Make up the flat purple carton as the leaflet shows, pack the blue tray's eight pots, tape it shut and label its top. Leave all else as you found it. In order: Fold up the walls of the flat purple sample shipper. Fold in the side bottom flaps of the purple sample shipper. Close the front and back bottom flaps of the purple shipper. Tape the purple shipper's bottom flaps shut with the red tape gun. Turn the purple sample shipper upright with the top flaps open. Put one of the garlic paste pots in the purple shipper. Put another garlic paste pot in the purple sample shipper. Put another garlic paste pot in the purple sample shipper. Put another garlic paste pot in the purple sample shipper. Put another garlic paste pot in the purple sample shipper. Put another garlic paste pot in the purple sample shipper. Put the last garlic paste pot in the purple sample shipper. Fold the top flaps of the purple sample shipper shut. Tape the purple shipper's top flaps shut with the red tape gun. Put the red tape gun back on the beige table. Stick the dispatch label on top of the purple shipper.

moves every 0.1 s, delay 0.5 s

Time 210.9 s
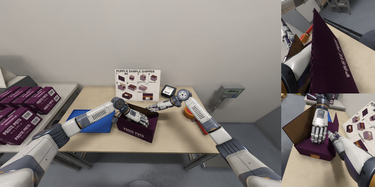C543 R536643342484593467411501546034t560603573i526649590m504654601r482645597l460621588e601614278 L492655334500600500402500522096t517535608i521370607m504369608r487369604l469375583e406605291 E500543

Rt500500501i499485516 L492449481499495499500
Rt501500500i498486514m500494508 L485468462499488498500
Ri498486514m499493508 L479488448499483498500
Rt501500500i497486513m499491510 L477498444499483497500
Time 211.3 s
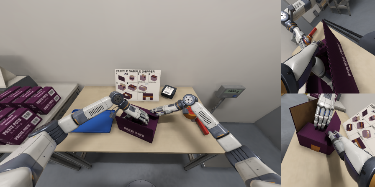C543 R544648340485595474410498543033t556604574i531649589m504657597r482645597l460621588e606614271 L492641333500600501403500522096t513536606i521370607m503370608r487369604l470376584e404600293 E500543

Ri497487512m499491510 L480502450499486497500
Ri496488511m499491510 L484503460499488498500
Ri496489510m500491510 L491502475500492499500
Rt499500500i495489510
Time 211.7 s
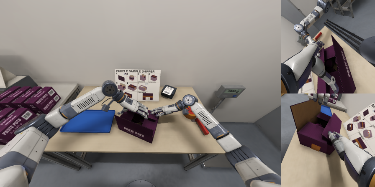C543 R543649339486595473409498542032t556604575i531644596m505657597r482645597l460621588e605615271 L488620326501600500401501515096t515536606i521370607m504370608r487369604l469375583e396592292 E500543

Ri495490510m500490511l500499501
Ri496490509l500502497
Ri496492508m501489511
Ri495492508m501489512 L501500500
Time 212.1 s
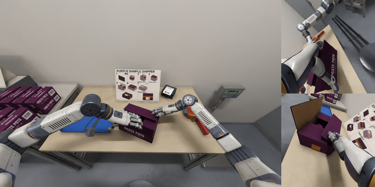C543 R544649340486595474409498542030t556604574i529641599m504656599r482645597l460621588e606615272 L481620306505600501400505493096t515536606i521370607m504370608r487369604l469375583e381591276 E500543

Ri495493507m501488512
Ri495492507 Lt508494505i501499499
Ri496494506 Lt540470511i502495497m500497501r500498500
Ri495492507m502487513 Lt562437502i504491494m500486499r498495499l498501501
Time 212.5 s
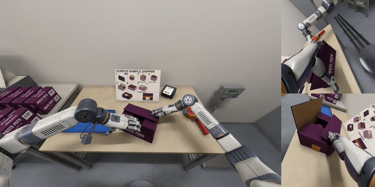C543 R543649340486596474409498541029t555604574i528641600m503655599r482645597l461619589e606615271 L479620303506600501401506490096t515536606i521370607m504370608r487369604l469375583e379591273 E500543

Ri496493506 Lt556409481i505490492m500481496r496490496l495502502
Ri495493506 Lt516400462i504494495m501486495r496490495l492502501
R504509497i496495505m502487513 Lt479420464i502496497r497495497l493501501
Ri496496504m502486514 Lt470455480i501498498m500498498r499497497
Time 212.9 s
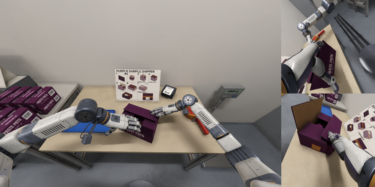C543 R543649340486596474409498541029t555604574i527641600m503655600r482645597l461621588e606615272 L479620303506600501401506491096t517535607i521370607m504370608r487369604l469375583e379591273 E500543

Ri496497503 Lt479483493m500498498
Lt490496500l499500500
R503509497499500495500i497497503m502485515 L502508497500505500500m500499499l499499498
R502510497503500493500i497497502m502484515 L504519492500511500500m500499499
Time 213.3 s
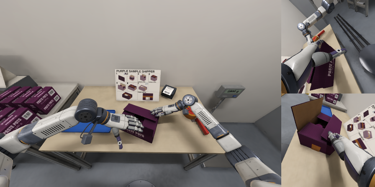C543 R543649340486596474409498541029t555604574i527640600m504655600r482645597l461621588e606615272 L480620303506600501401506491072t587442594i526359599m504350605r484358600l464377585e379591273 E500543

R501510496506500492500i497498502 L506530489499513500500
R500511496506501492500i497498502m502484516 L506535490500511500500m500499500l500499499
R500512495506501492500i498497503m503484515 L504537493500507500500
R499511496506501492500i498498502l500499501 L502534497
